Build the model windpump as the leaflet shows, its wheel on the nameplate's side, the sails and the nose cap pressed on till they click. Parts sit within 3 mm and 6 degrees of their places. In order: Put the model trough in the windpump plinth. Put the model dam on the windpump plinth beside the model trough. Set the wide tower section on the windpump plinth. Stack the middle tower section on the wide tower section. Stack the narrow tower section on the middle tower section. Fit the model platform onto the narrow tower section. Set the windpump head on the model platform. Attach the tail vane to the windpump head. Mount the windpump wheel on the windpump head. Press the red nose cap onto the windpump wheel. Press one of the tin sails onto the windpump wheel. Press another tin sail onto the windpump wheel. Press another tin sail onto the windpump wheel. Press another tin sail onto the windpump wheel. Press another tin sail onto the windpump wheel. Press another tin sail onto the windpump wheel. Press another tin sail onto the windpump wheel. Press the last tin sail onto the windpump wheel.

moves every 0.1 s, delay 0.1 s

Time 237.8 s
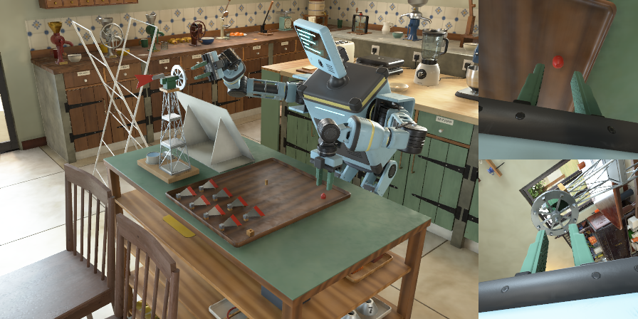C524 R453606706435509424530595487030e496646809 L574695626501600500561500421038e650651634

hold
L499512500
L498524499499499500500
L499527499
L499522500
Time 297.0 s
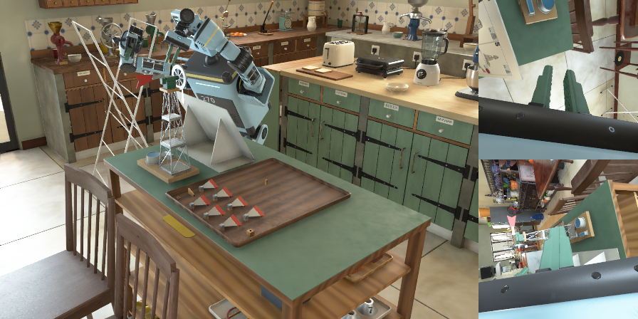C524 R362610812490539409472587540000e349637923 L415610765464584460411455487017e495611788

B475536414
B475536414
B475536413
B475537412
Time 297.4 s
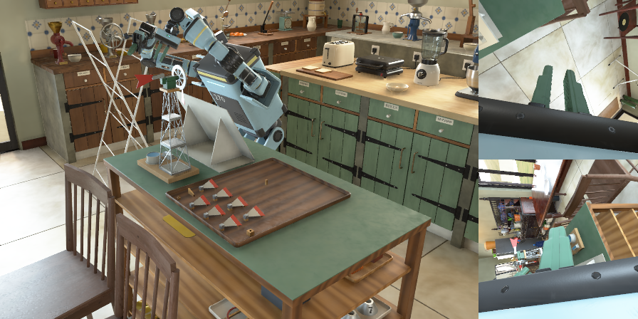C524 R360610840470539413482587546000e369637947 L402610783455584469411455507017e486611786

B474537413
B474537414
B475536415
B476536415
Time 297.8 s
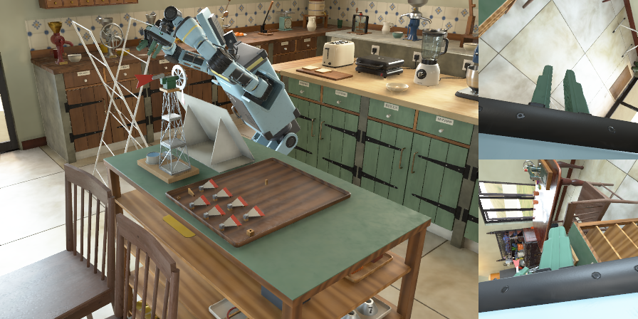C524 R368610876446539426496587549000e411637978 L391610809448584483417455533017e471611788

B476535417
B476534419
B477532422
B477532424
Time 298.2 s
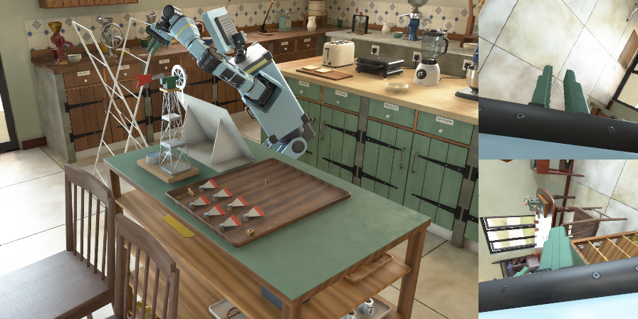C524 R382610903429539441508587549000e448637992 L387610833446584496428455553017e460611793

B478531426
B479529429
B480528432
B481527436
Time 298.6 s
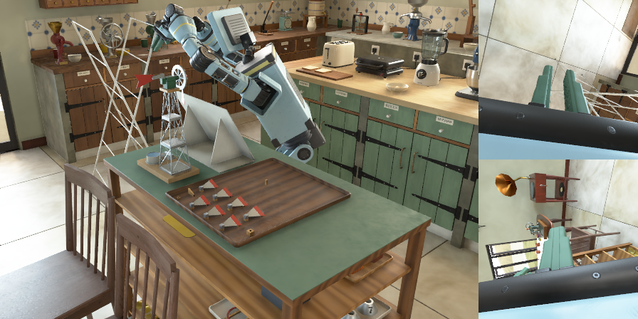C524 R399610924418539458518587546000e483636996 L389610854446584508441455567017e452611799

B482525440
B483523444
B484521449
B485519453
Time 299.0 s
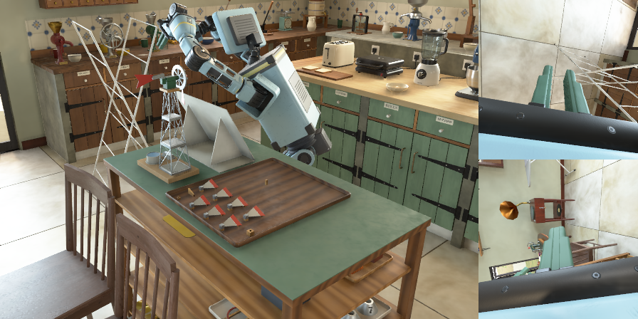C524 R416610937412539473526587542000e511636994 L394610870449584518453455576017e447611805

B487517458
B488515462
B490514467
B491512472
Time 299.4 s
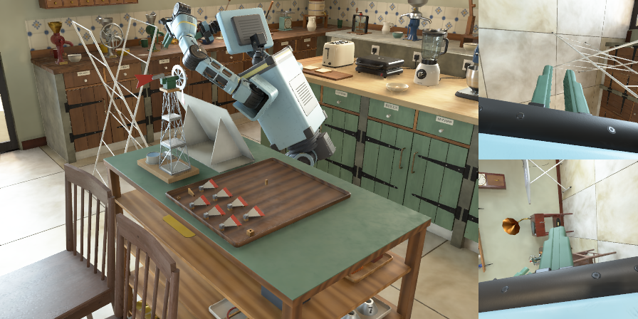C524 R430610945410539484531587538000e529636990 L400610881451584524463455582017e444611810

B493509477
B494507483
B496505488
B498502493
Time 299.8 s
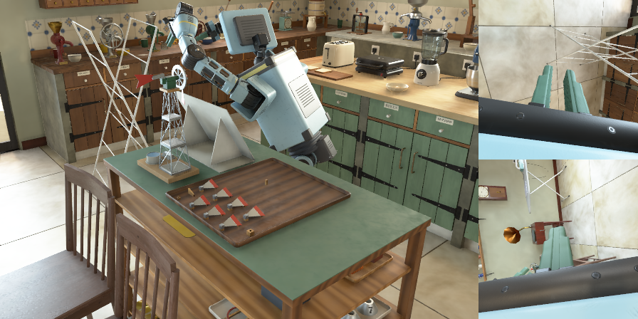C524 R437610948409539490533587536000e537636987 L403610886453584527468455584017e442611812

B499501498
B495504502
B489508505
B482513507
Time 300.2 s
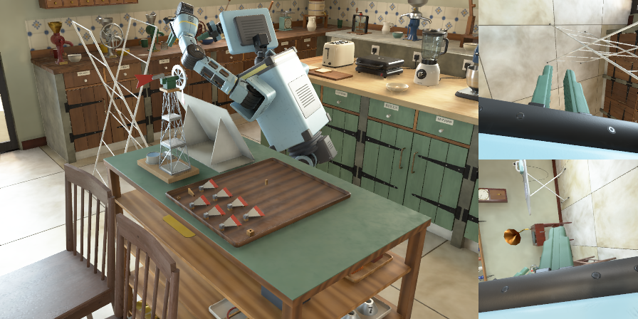C524 R437611948409540490534587536000e538637984 L403610886453584527469456584017e444611809

B476517510
B470521512
B465524514
B461528516
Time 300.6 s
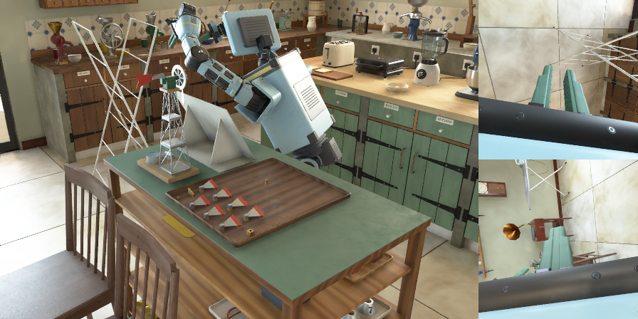C524 R441611932409540487533587537000e540636970 L408610869452584526466455583017e452611792

B457531517
B454533519
B451534520
B449536521
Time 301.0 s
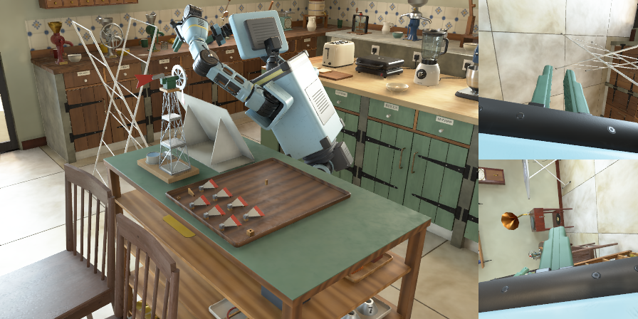C524 R447610904410540482530587539000e545636948 L418610840451584523462455581017e466611765

B447537521
B447537521
B448537521
B449536521
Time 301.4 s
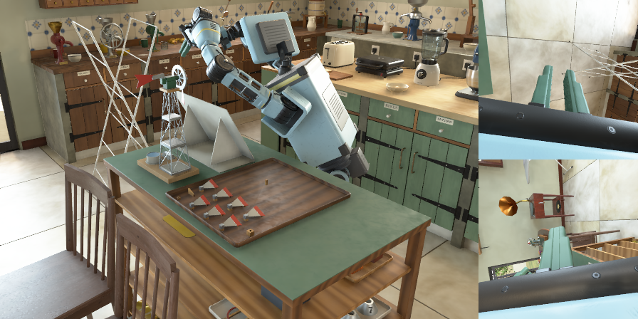C524 R457610872411540477528587541000e551636922 L432610806449584520457455578017e484611735

B451535520
B453533519
B456531518
B460528516
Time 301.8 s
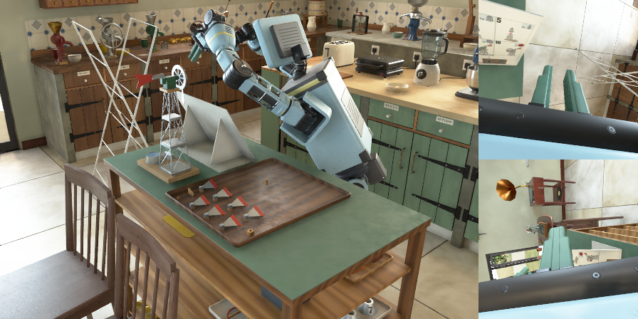C524 R467610844413540472525587543000e558636899 L447610776448584517452455576017e503611708

B465524514
B471521512
B476517510
B482513507
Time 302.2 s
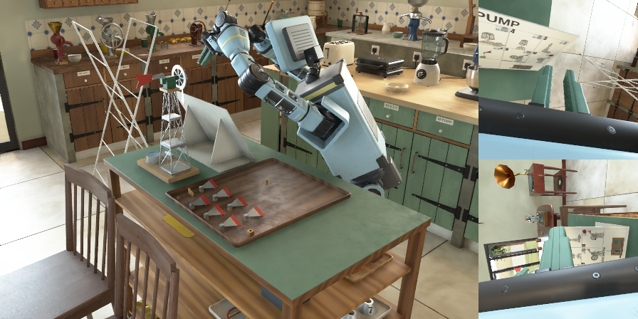C524 R476610824414539468524587544000e564636885 L458610756447584515449455574017e515611692

B488509505
B494504502
hold
hold
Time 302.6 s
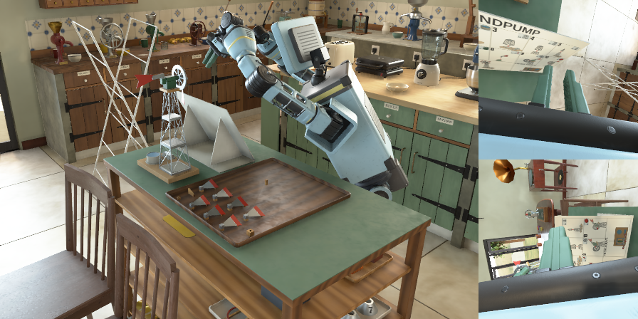C524 R478610818414540467523587544000e566636882 L461610750447584514448455573017e518611688

hold
hold
L508502483504501501507
L515506467508502502500
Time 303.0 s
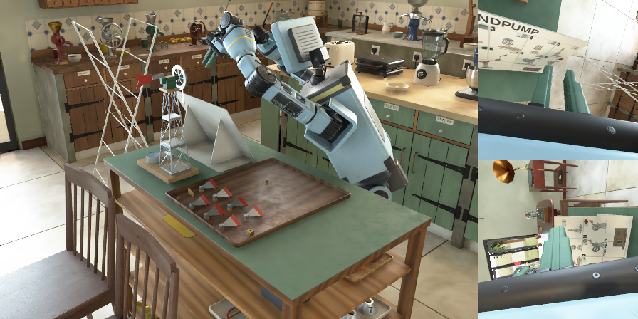C524 R478610819414540467523587544000e565636882 L461610750447584515449455573017e518612685

L518511452508502502500
L519514444507502501500
L518517441505502499500
L516519440503502498500
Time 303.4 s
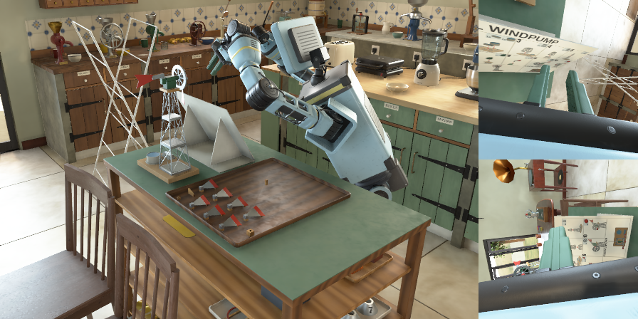C524 R478610819414540467523587544000e565636882 L469615729446580526452445569024e521623658

L512522440
L509524439500501497500
L506526439498501496500
L504527440497501496500e528520465
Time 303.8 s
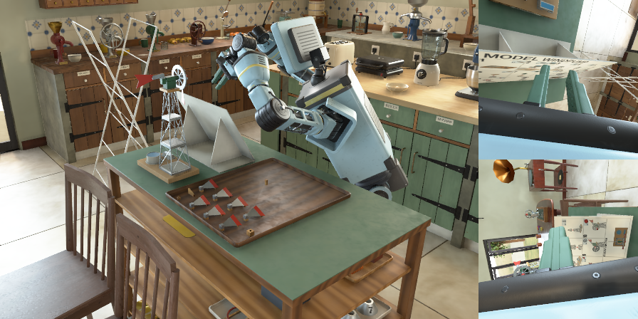C524 R478610819414540467523587544000e565636882 L474624703449581528451446569024e531635638

L501529441495500495500
L499529441494500495500
L496531441493499495500
L493532441493499494500
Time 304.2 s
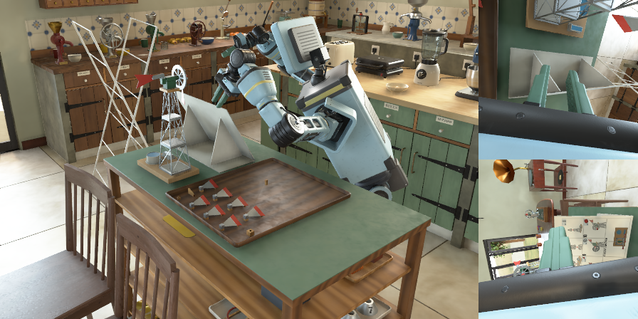C524 R478610819414540467523587544000e565636882 L474637678454586522449454572024e542644627

L492532441492499494500
L491533442490499494500
L490534443489499493500
L489535444489499493500
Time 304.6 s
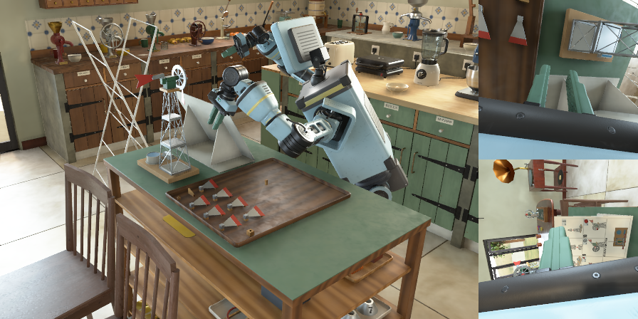C524 R478610819414540467523587544000e565636882 L471651652462592510444469577024e547649623

L488536445489498493500
L487537446489498493500
L487540448489498494500e499502501
L486543451489498494500
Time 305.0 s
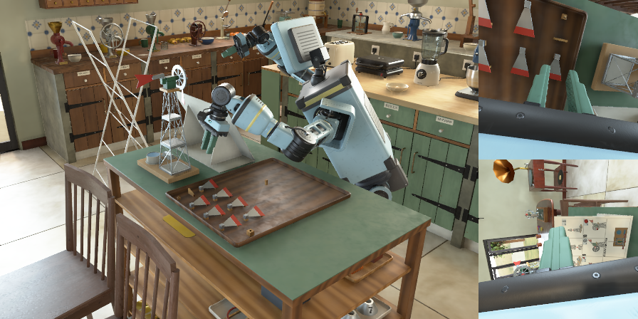C524 R478610819414540467523587544000e565637882 L466667629473596495440487579024e548651622

L485544456492499496500
L484547463494499497500
L487542474
L490534485
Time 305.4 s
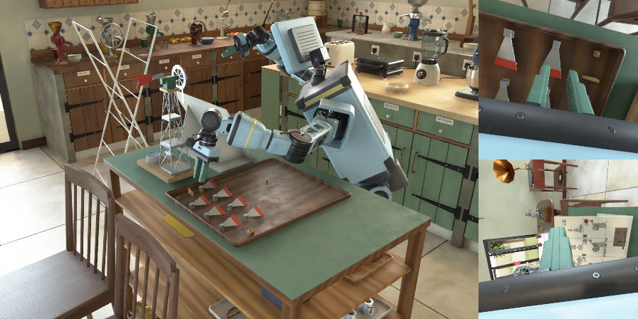C524 R478610819414540467523587544000e565637882 L460686611480597485439500579024e546654623

L494519494
hold
hold
hold
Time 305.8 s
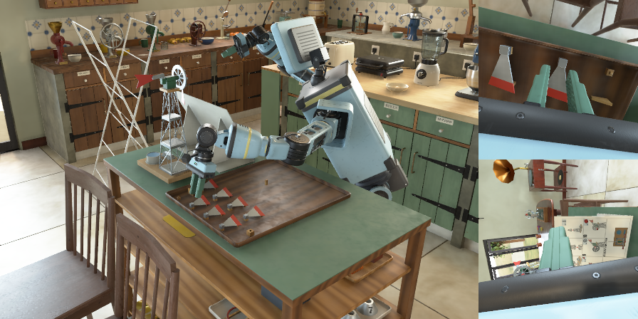C524 R478610819414540467523587544000e565637882 L458693608479597484439500579024e545655623

hold
hold
L499500501
hold
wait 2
